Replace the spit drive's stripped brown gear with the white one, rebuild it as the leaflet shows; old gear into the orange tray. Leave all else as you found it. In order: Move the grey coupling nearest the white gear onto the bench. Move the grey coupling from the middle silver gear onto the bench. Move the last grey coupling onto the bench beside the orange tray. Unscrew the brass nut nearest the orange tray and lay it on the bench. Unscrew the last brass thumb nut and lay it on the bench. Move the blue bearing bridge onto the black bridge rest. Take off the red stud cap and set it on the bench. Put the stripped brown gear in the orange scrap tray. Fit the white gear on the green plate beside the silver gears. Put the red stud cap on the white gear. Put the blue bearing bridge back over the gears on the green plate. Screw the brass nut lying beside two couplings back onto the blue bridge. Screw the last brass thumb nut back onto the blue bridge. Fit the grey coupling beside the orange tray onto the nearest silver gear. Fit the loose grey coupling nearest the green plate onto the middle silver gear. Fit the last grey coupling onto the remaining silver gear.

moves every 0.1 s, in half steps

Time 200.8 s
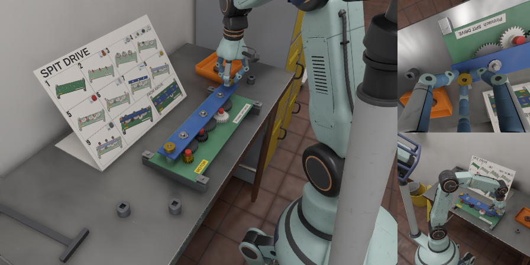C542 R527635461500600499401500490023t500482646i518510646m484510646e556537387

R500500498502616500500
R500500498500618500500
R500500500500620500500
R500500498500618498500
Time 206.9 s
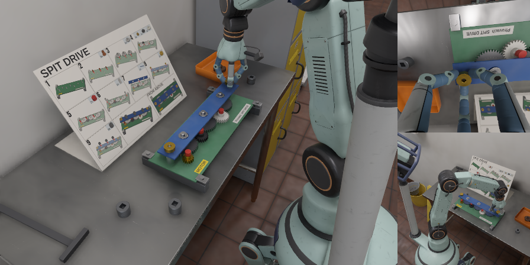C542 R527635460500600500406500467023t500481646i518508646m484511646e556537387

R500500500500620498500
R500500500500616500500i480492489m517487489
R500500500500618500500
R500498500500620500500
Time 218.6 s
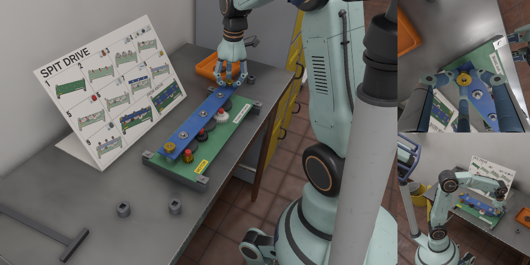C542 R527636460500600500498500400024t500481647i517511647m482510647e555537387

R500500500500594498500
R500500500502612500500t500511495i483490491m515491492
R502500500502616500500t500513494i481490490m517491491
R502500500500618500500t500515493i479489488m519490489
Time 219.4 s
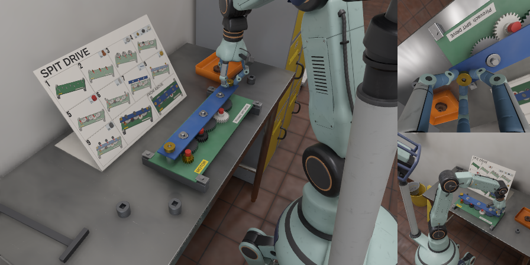C542 R527636460500600500401500512023t500481646i517510647m483509646e555537387

R500500500502618500500
R500500500500618500500
R500498500500618500500
R500498500500616500500
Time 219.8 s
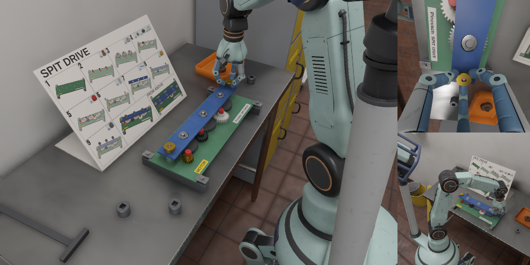C542 R527636460500600500447500585023t500481646i517510647m483509646e556537387

R498500500502618500500
R498500500501618498500
R498498500500618500500
R498500500500618500500
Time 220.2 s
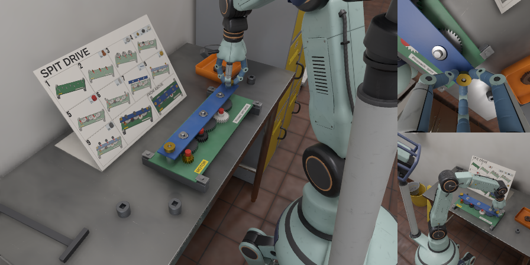C542 R527636460500600500532500595023t500481646i517510646m483509646e555537387

R500500500502618500500
R500498500501616498500
R500498502500618500500
R500500502500618500500
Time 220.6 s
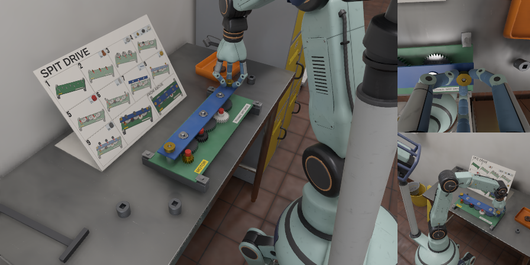C542 R527636460500600500594500535023t500481646i517510646m483509646e555537387

R500500502502620500500
R500500502501618498500
R500498502500610498500t500512494i483492491m515493492
R500498502500570500500t500504499i494497498m505498498
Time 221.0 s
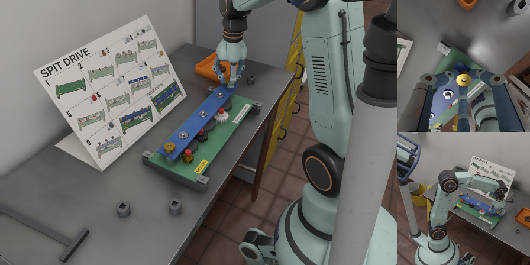C542 R527636460500600500587500451023t500481646i517510647m483509646e555537387

R500500500500526500500t500499500i501500500m499500500
Rt500496500i503501500m498501500
Rt500495500i504502500m496502500
Rt500494500i505503500m496503500
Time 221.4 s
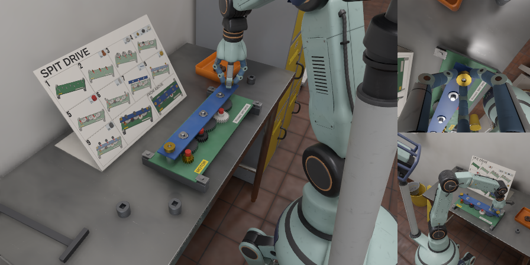C542 R527636460500600500581500442029t500477646i519511647m480511647e555537387

Rt500496500i504502500
hold
R500500500500492500500
R500500500500450500500
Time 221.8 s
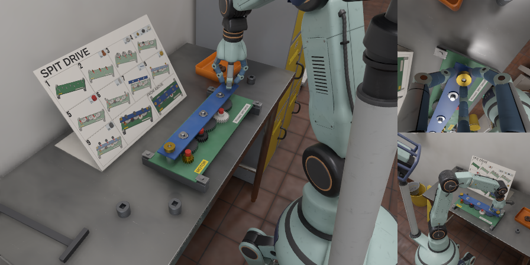C542 R527636460500600500583500444037t500473646i523513647m477513647e555537387

R500500500500406500500
R500500500500388502500
R500500500499384502500
R502500500498382500500
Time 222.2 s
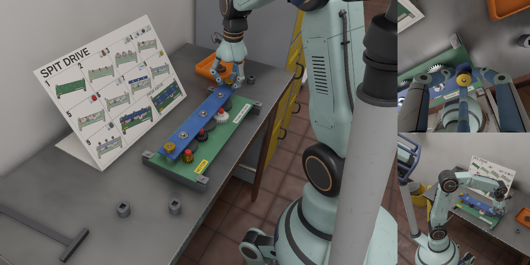C542 R527636460500600500598500518038t500473646i523513647m477513647e555537387

R500500500500382500500
R500500500500382500500
R500500500498382500500
R500500500498382500500
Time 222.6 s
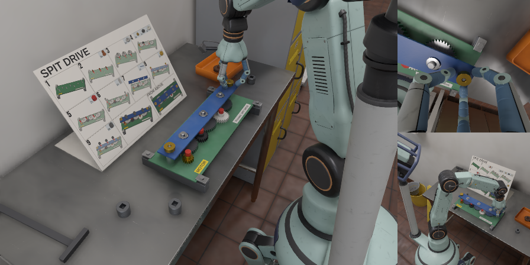C542 R527636460500600500547500588038t500473646i523513647m477513647e555537387

R500500500499382502500
R500500500499382502500
R500500500500382500500
R500500502500384500500
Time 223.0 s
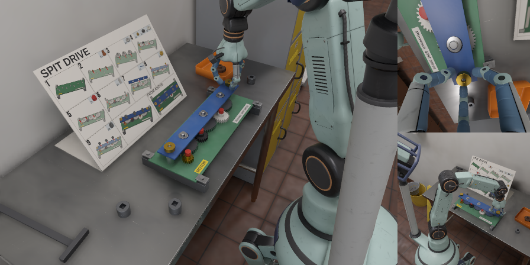C542 R527636460500600500462500592038t500473646i523513647m477513647e555537387

R500500500500382500500
R500500500498382500500
R500500500498382500500
R500500500500382500500
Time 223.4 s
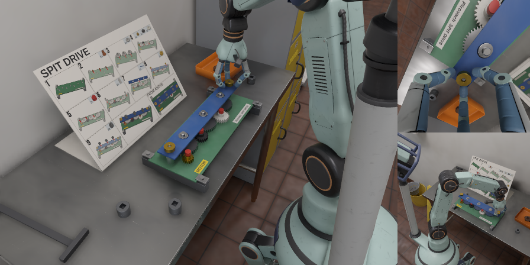C542 R527636460500600500404500529038t500473646i523513647m477513647e555537387

R500500500500380502500
R500500500498382500500
R500500500500384500500
R500500500500382500500
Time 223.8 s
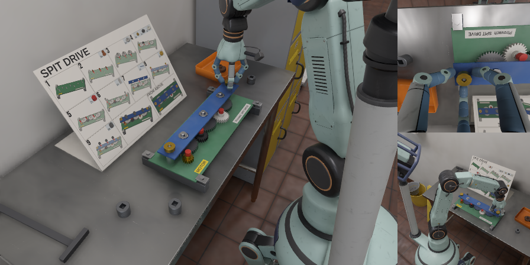C542 R527636461500600500418500443038t500473646i523513647m477513647e555537387

R500500500498384500500t500505500i495497500m505498500
R500500500498382500500
R500500500500390502500t500505500i495497500m505498500
R500500500500432502500t500505500i495497500m505497500
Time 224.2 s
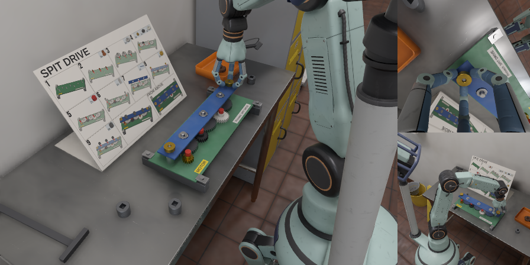C542 R527636460500600500490500400028t500478647i519511647m481511647e555537387

R500500500500476500500t500505500i495497500m504497500
R500500500t500502499i496498498m504498498
Rt500508496i489493494m512494494
R500500500500508500500t500514493i481489489m519490489
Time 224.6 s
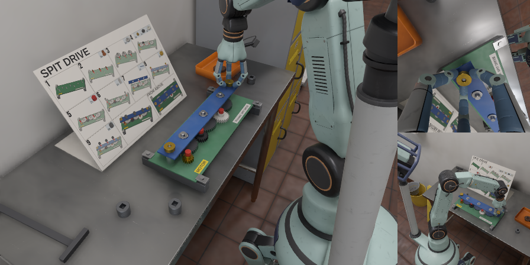C542 R527636460500600500501500400025t500479647i517510647m482510647e555537387

R500500500500550500500t500516492i480488487m521489488
R500500500500594500500
R500498500502612500500m519489489
R500498500501618498500
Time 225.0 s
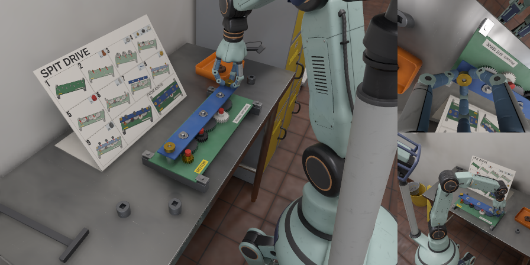C542 R527636461500600500446500416023t500481646i517509646m484510646e555537387

R500498500500618500500i479489488
R500498500500618500500
R500498500500620500500
R500498500500616500500
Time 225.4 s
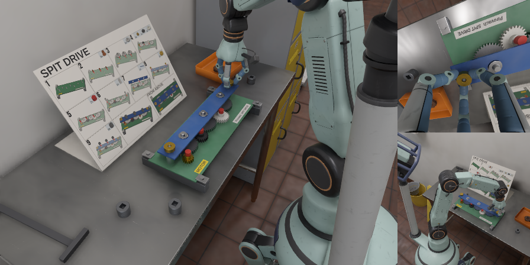C542 R527636460500600500400500490023t500480646i517509646m484510646e555537387

R500498500500616500500
R500498500500618498500
R500498500500620498500
R498498500502620500500
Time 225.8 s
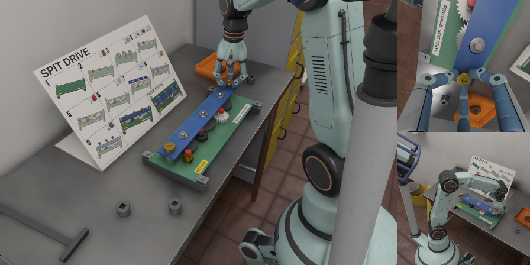C542 R527636460500600500430500571023t500480646i517509646m484509646e555537387

R500498500502616500500
R500498500500616500500
R500498500500620500500
R500498500500618500500
